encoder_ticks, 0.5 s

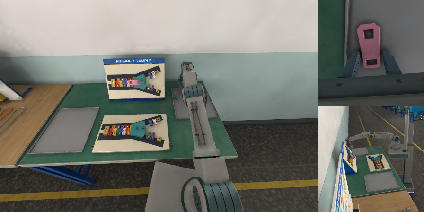R joints -16 72 -20 34 20 76 66, 768 131 18, 0 0 -100, -88 -48 0, 43. Torso joints 510. Base. Head 12 49. Camera 0 166 668, 65 14 -75, 21 -98 0
1868,2870,1824,2432,2271,2912,2799,43,510,0,0,2048,2184,2602

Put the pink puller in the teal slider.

1868,2870,1824,2433,2271,2910,2799,3,510,0,0,2048,2184,2602
